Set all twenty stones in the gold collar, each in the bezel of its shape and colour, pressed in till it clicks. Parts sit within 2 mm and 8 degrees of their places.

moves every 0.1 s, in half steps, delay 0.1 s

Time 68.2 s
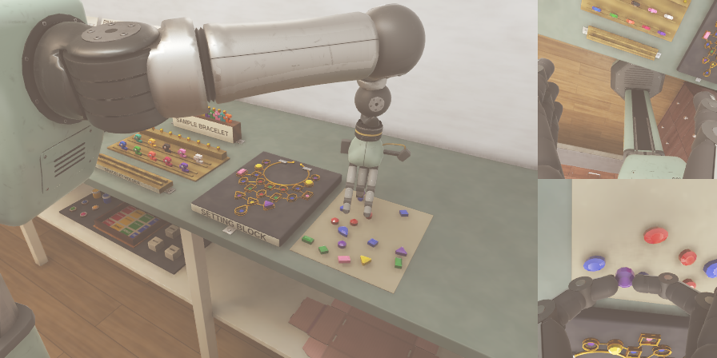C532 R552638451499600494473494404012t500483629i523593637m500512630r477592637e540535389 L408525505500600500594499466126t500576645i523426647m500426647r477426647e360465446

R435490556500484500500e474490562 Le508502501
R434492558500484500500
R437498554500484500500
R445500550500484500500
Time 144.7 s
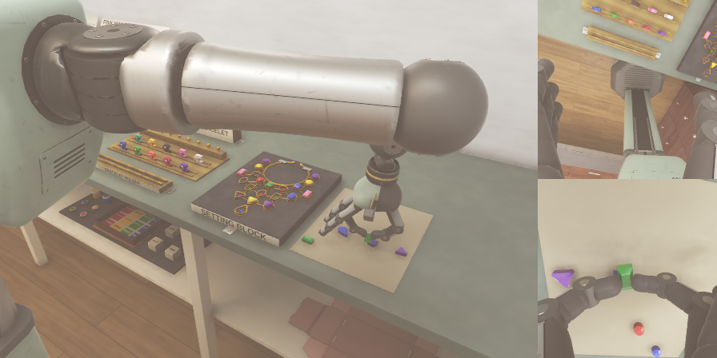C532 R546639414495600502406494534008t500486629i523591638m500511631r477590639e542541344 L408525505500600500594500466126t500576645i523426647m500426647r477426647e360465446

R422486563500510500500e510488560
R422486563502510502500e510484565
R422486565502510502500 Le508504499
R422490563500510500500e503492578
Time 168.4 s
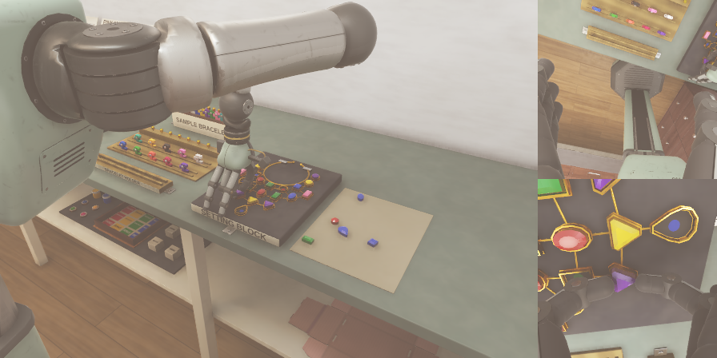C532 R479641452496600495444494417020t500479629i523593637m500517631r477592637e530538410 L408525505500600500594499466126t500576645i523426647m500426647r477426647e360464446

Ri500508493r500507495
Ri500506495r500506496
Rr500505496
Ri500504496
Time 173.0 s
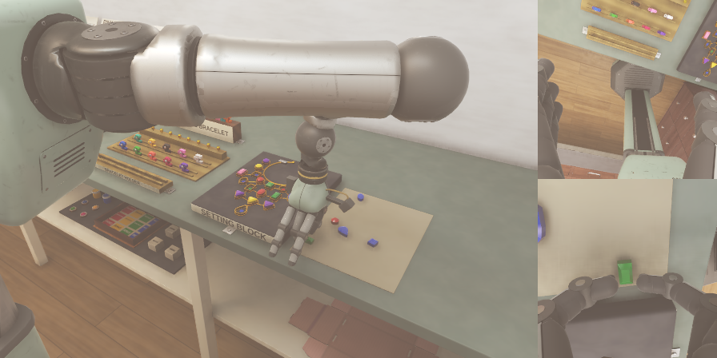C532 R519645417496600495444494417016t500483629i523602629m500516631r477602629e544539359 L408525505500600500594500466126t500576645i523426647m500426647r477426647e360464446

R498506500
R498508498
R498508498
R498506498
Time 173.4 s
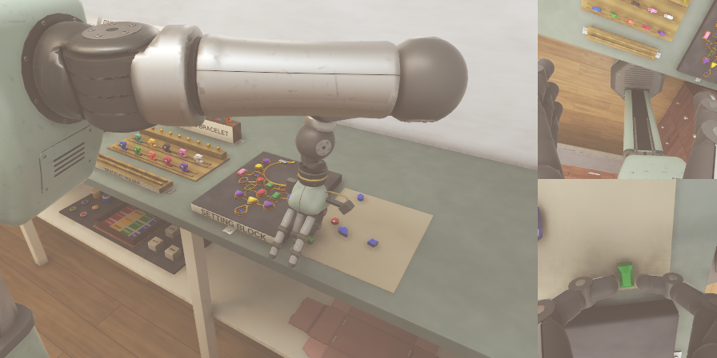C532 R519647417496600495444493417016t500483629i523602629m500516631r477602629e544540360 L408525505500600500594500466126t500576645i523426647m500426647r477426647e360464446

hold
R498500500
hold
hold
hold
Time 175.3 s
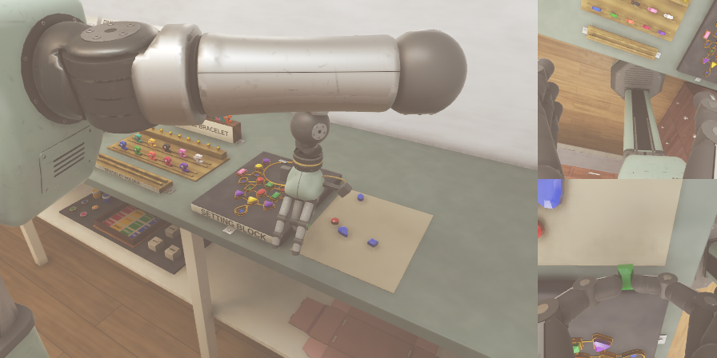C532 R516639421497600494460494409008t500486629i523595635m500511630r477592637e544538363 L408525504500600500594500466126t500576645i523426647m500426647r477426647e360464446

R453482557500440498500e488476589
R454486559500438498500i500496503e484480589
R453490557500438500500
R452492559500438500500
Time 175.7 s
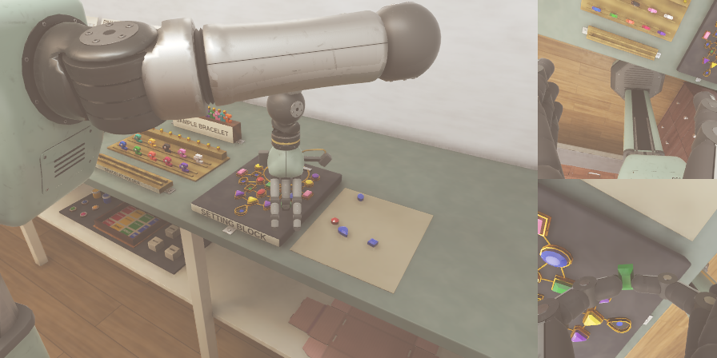C532 R505634435501600494510494401008t500486629i523591638m500511630r477589639e541532386 L408525505500600500594500466126t500576645i523426647m500426647r477426647e360465446

R452494559500438500500
R452496559500438500500
R452500559502440500500
R454502559502442500500e460488571
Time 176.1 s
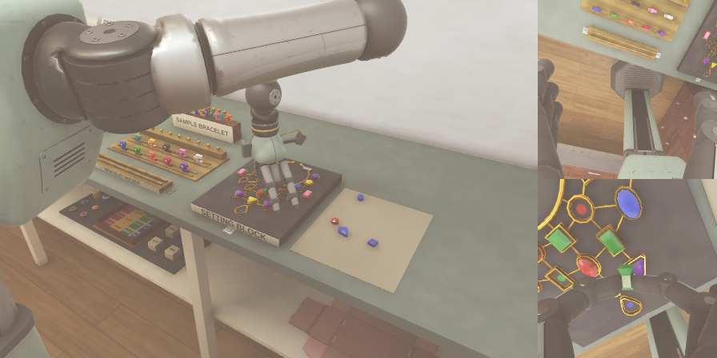C532 R495634449504600495554493416008t500486629i523590639m500511630r477589639e534531403 L408525505500600500594500466126t500576645i523426647m500426647r477426647e360464446

R459508553500450500500e460494565
R465514544500460500500
R474518530500470500500
R487520513502480500500
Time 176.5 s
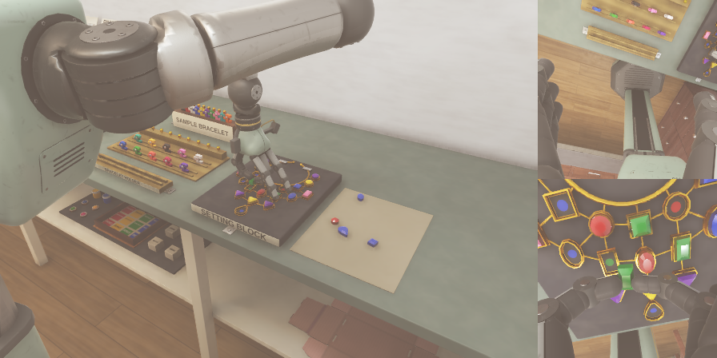C532 R487636460505600496580494440008t500486629i523590639m500511630r477589639e527531415 L408525505500600500594499466126t500576645i523426647m500426647r477426647e360464446

R494516502502490500500
hold
hold
R500498498500500500500
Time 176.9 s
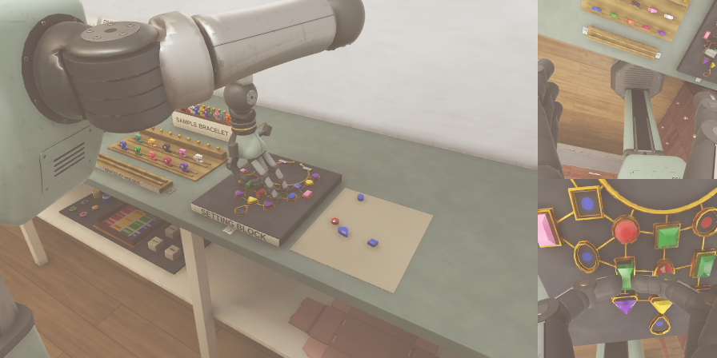C532 R486639461505600497584494446008t500486629i523590639m500511630r477589639e526532415 L408525505500600500594500466126t500576645i523426647m500426647r477426647e360464446

hold
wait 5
R498500498
R496502498
R496504498
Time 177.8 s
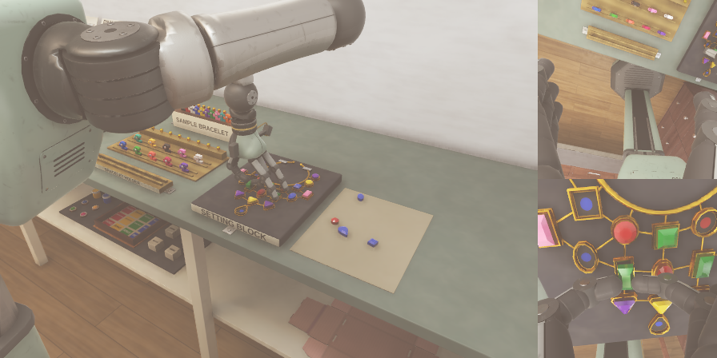C532 R486640461505600497584494446008t500486629i523590639m500511630r477589639e526532415 L408525505500600500594499466126t500576645i523426647m500426647r477426647e360464446

R498504498
R498504498
R498504498
hold
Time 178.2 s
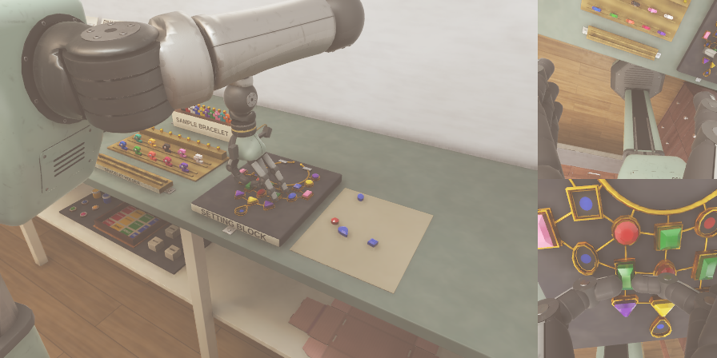C532 R486641461505600497584494446008t500486629i523590639m500511630r477589639e526533416 L408525505500600500594499466126t500576645i523426647m500426647r477426647e360464446

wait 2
Rt500501499m500498499
Rt500499500m500499500
Rm500501500
Rt500499500
Rt500498500i500501499m500502500r500501499
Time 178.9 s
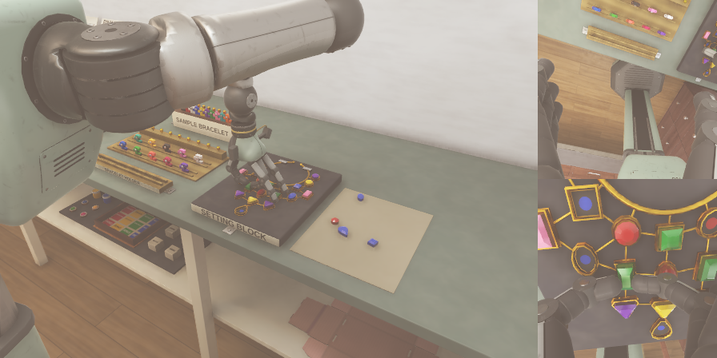C532 R486641461505600497584494446008t500486629i523590639m500511630r477589639e526533416 L408525505500600500594499466126t500576645i523426647m500426647r477426647e360464446

Rt500497500i500507495m500504500r500507495
Ri500510493r500509494
Ri500510493r500511493
Ri500507495r500508494
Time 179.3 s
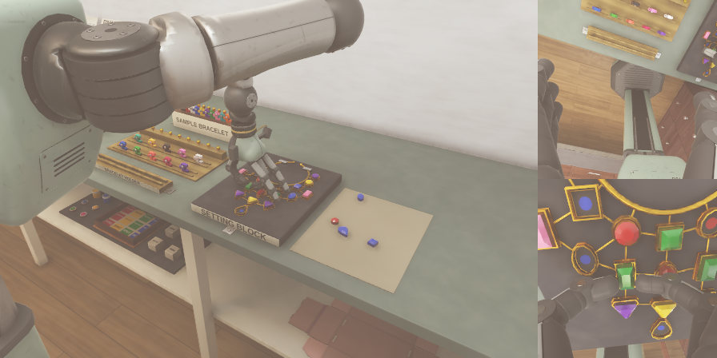C532 R486641461505600497584494446015t500483629i523598633m500515630r477597634e526533416 L408525505500600500594499466126t500576645i523426647m500426647r477426647e360464446

Ri500504497r500505496
R498496498498500498500
R498490498498500494500
R506488494495500490500i500501499r500501499
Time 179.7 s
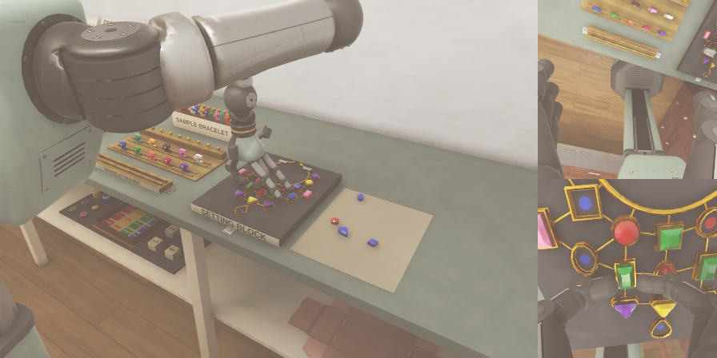C532 R486640461507600496584492446016t500483629i523602630m500516630r477602630e525532417 L408525505500600500594500466126t500576645i523426647m500426647r477426647e360464446

R515488487491500489500
R517496485491500489500
R509508491
R500518498
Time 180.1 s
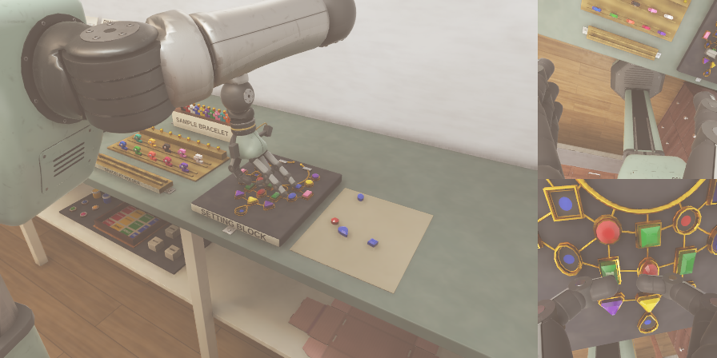C532 R489640459514599491583484447015t500483628i523602629m500516630r477602629e523531419 L408525505501600500594499466126t500576645i523426647m500426647r477426647e360464446

R498522500
R500524498t500498503
hold
Rt500495507
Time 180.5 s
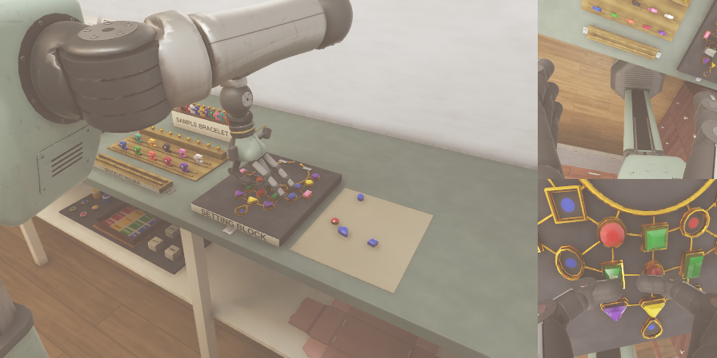C532 R488641459514599492583484447011t500487623i523602629m500516630r477602629e523533420 L408525504501600500594499466126t500576645i523426647m500426647r477426647e360464446

Rt500493508
Rt500492509
R506506496t500487510m500502500
R506488496t500486511
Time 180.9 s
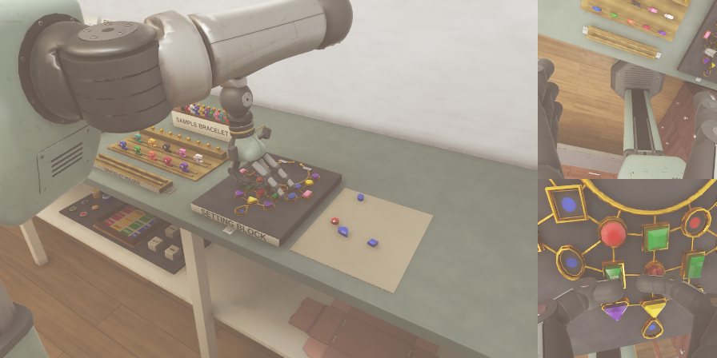C532 R488641459513599492583484447012t500487625i523602629m500516630r477602629e523532420 L408525505501600500594499466126t500576645i523426647m500426647r477426647e360465446

R509476491500504500500t500485511m500502500
R517474487502512500500t500488507
R535474478502522500500t500494503
R554482467504530502500t500504496e537490448
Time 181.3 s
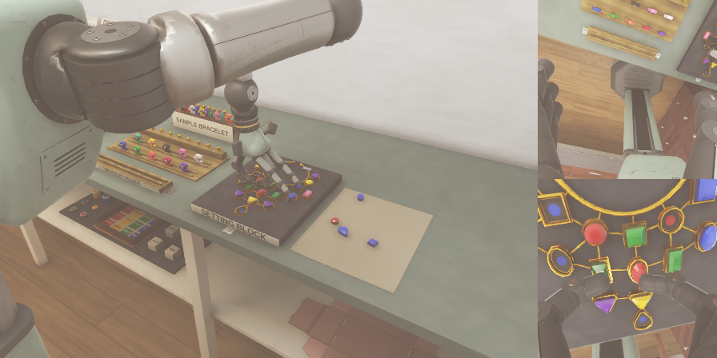C532 R493636457513599491578485439028t500473635i523602629m500518630r477602629e527530414 L408525505500600500594499466126t500576645i523426647m500426647r477426647e360465446

R566490462504534502500t500507495
R572496459504534502500t500507495
R572500459504536502500
R570504460504536502500
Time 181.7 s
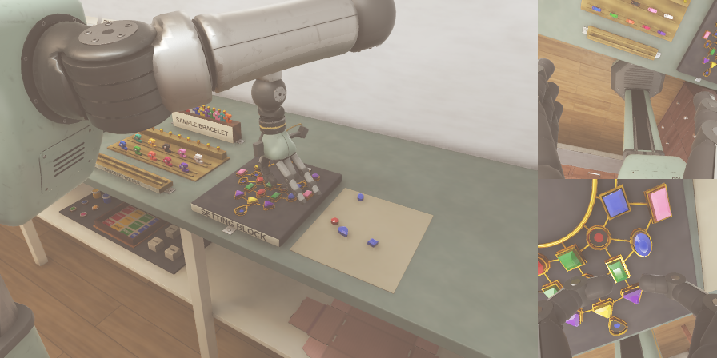C532 R509635448509599492560488421021t500479630i523602629m500518630r477602629e536530398 L408525505500600500594499466126t500576645i523426647m500426647r477426647e360464446

R572506459504536502500
R570508460504534502500
R568510460504534502500
R570514460502536502500
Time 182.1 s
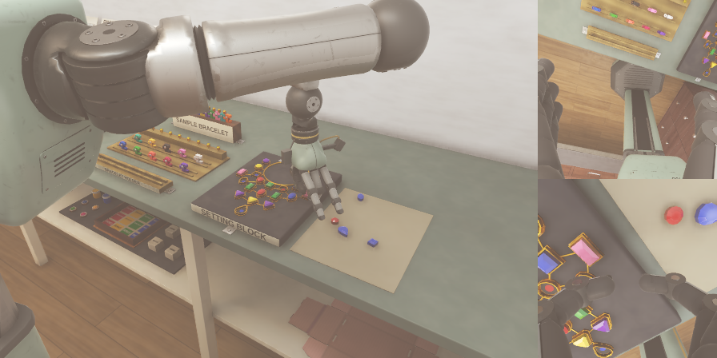C532 R524637440505600493536492407021t500480629i523602629m500518630r477602629e542533382 L408525505501600500594499466126t500576645i523426647m500426647r477426647e360464446

R562520464502536502500e509512455
R550528471502534502500e506510470
R533528480502528502500
R515524489500520500500
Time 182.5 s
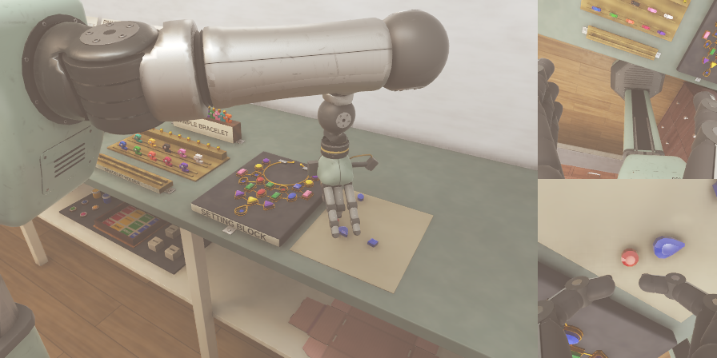C532 R536643433501600494512494401021t500480629i523602629m500518630r477602629e544536373 L408525505500600500594500466126t500576645i523426647m500426647r477426647e360464446

R504516496500512500500
R498506500
hold
hold
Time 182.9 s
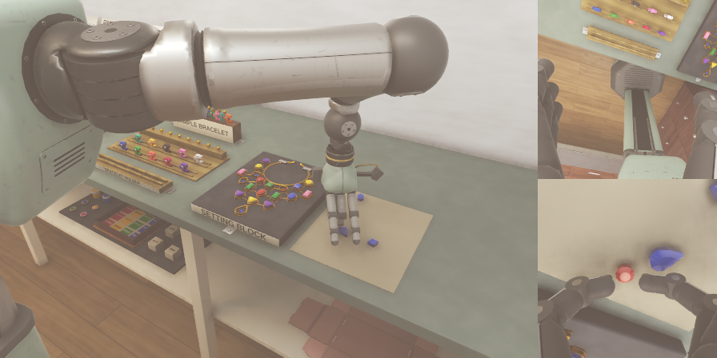C532 R536645433500600494507494400021t500480629i523602629m500518630r477602629e544537374 L408525505500600500594499466126t500576645i523426647m500426647r477426647e359464446

hold
R498502498
R496506500
R496508500
R498506500
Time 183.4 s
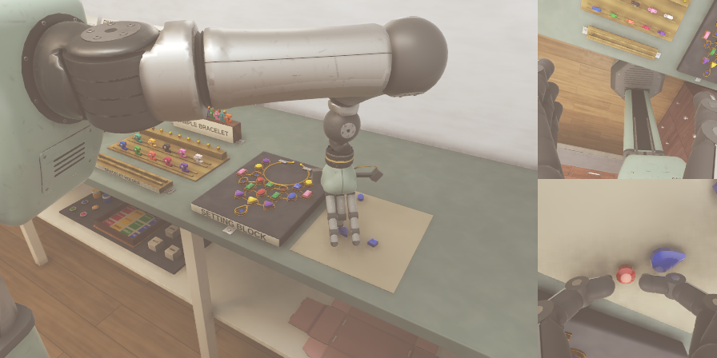C532 R536647433500600494507494400021t500480629i523602629m500518630r477602629e544537374 L408525505500600500594500466126t500576645i523426647m500426647r477426647e360464446

R498504498
R498502498
R498500498
hold
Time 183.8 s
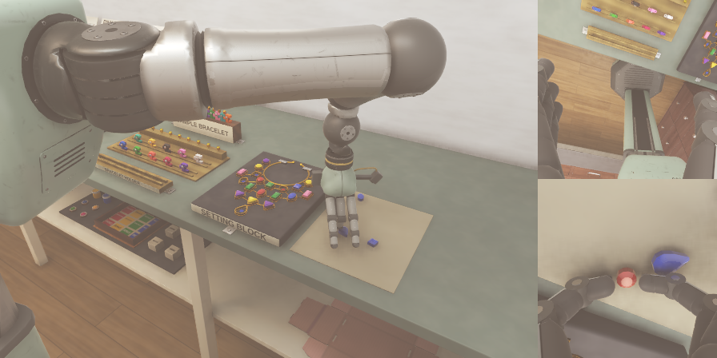C532 R536648433500600494507494400021t500480629i523602629m500518630r477602629e543537375 L408525505500600500594500466126t500576645i523426647m500426647r477426647e360464446

hold
Rt500502500m500497500
Rt500503500m500495500
Rt500504499
Rt500504499m500496500
Rt500504499m500497500
Rt500501500m500499500
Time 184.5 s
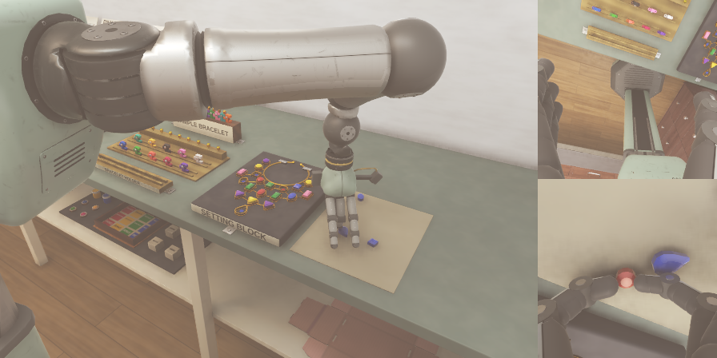C532 R536648433500600494507494400012t500484629i523602629m500513631r477602629e544537375 L408525505500600500594500466126t500576645i523426647m500426647r477426647e360464446

R496500498t500500499i500498501m500497498r500499501
Ri500495504m500496498r500495505
R498496498t500501499i500494505m500495498r500494505
R498488500t500502499i500494504r500494505
R492476504i500494505r500495504
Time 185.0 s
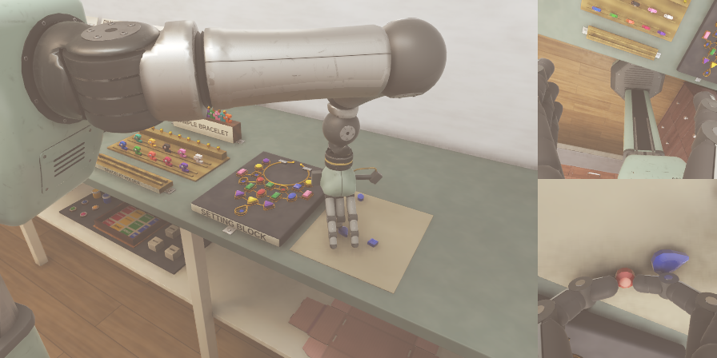C532 R536647433500600494507494400012t500483629i523597634m500512630r477597634e544537374 L408525505500600500594500466126t500576645i523426647m500426647r477426647e360464446

R483464511500502500500i500494505r500494504
R468458526500504500500
R448460541500506500500
R437466552500506500500i500501499r500497502
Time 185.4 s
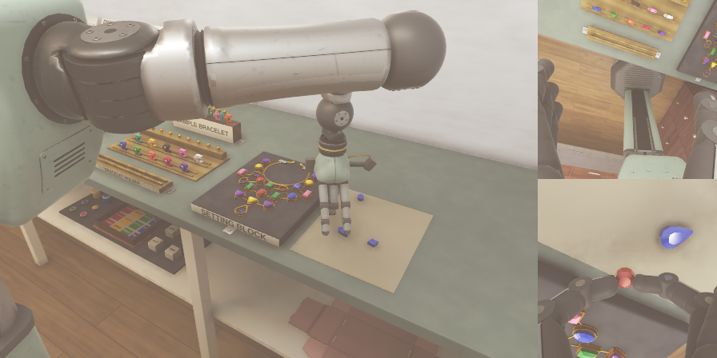C532 R530639439500600494504494400012t500483629i523592638m500512631r477591638e543535379 L408525504500600500594500466126t500576645i523426647m500426647r477426647e359464446

R433472556500506500500e482486567
R433480556500506500500e477486574
R432484558500506500500i500499500e473490576
R437494552500506500500
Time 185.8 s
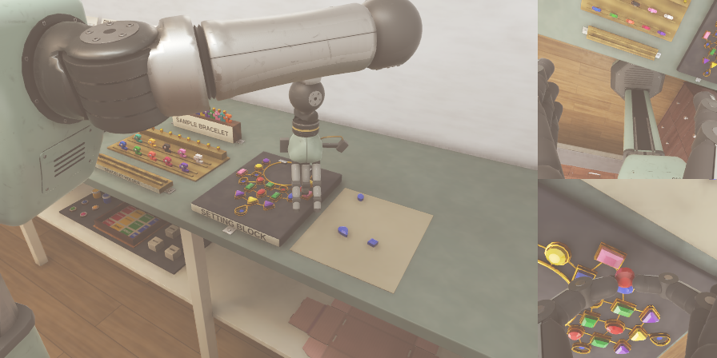C532 R516635452500600494499494400012t500483629i523593637m500512631r477589639e538532393 L408525505500600500594500466126t500576645i523426647m500426647r477426647e360464446

R445506546502506500500i500497502
R462516530502504500500
R479522515500504500500
R492516504
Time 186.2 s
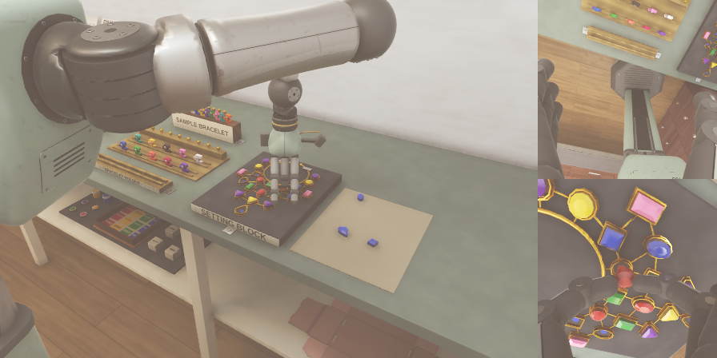C532 R507638459500600494496494400012t500483629i523590639m500512631r477589639e534534403 L408525505500600500594499466126t500576645i523426647m500426647r477426647e360464446

hold
R498500498
hold
hold
hold
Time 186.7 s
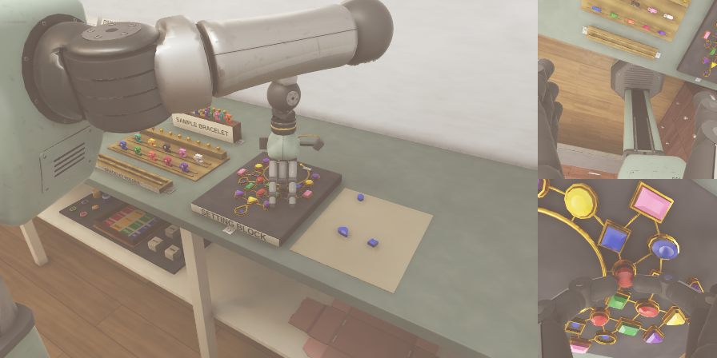C532 R507639459500600494495494400012t500483629i523590639m500512631r477589639e534535403 L408525505500600500594500466126t500576645i523426647m500426647r477426647e360464446

R498500500
R498502500
R498504498
R498504498
R498504498
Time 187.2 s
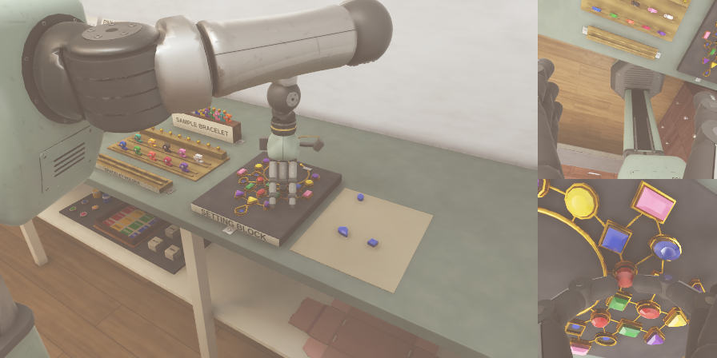C532 R507640459500600494495494400012t500483629i523590639m500512631r477589639e534535403 L408525505500600500594500466126t500576645i523426647m500426647r477426647e360464446

hold
hold
hold
Rt500501500i500499500m500498499
Rt500499500i500499500m500499500
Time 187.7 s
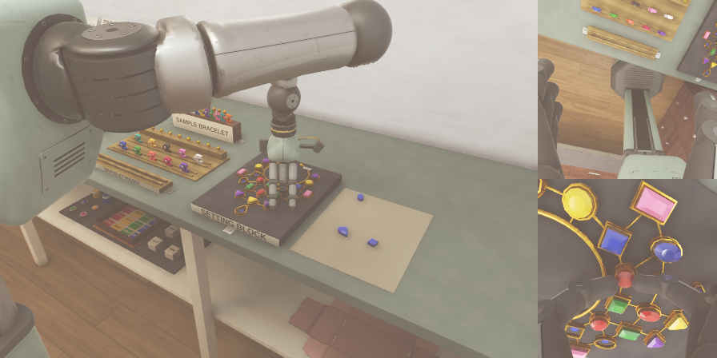C532 R507641459500600494495494400012t500483629i523590639m500512631r477589639e534535403 L408525505500600500594500466126t500576645i523426647m500426647r477426647e360464446

Ri500501500m500501500
Ri500501500
Rt500498500m500502500
Rt500498500i500505496m500505500r500506496
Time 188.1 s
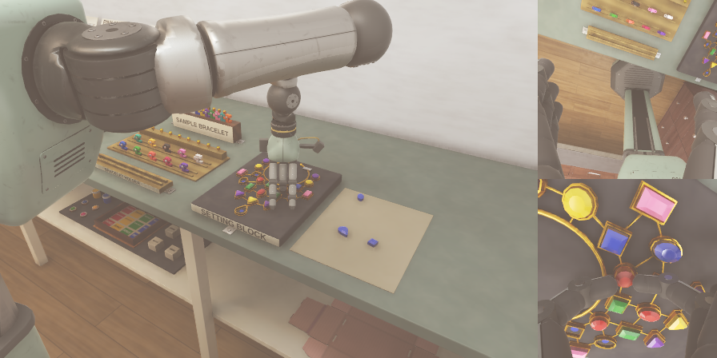C532 R507641459500600494495494400013t500482629i523591639m500513631r477589639e534535403 L408525505500600500594500466126t500576645i523426647m500426647r477426647e360464446

Rt500499500i500508494m500504500r500510493
Ri500510493r500511492
Ri500508494r500508494
Ri500505496r500505496
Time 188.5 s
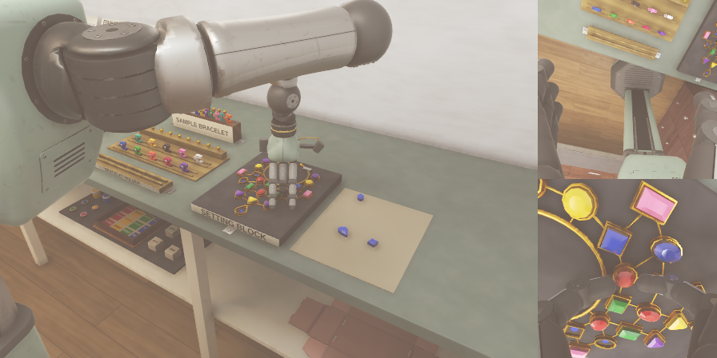C532 R507641459500600494495494400019t500481629i523597634m500517631r477597634e534535403 L408525505500600500594500466126t500576645i523426647m500426647r477426647e360464446

hold
Rt500501500i500502498
R498494500498500500500r500501499
R496490500494500500500
R495488490494500500500i500502498
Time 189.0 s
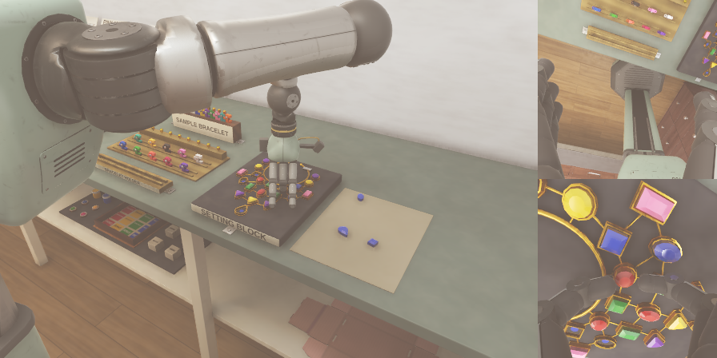C532 R507640459499600493495493400018t500481629i523601631m500517631r477602630e533535405 L408525505500600500594500466126t500576645i523426647m500426647r477426647e360464446

R496488474494500500500
R496496472
R497508484
R498518496
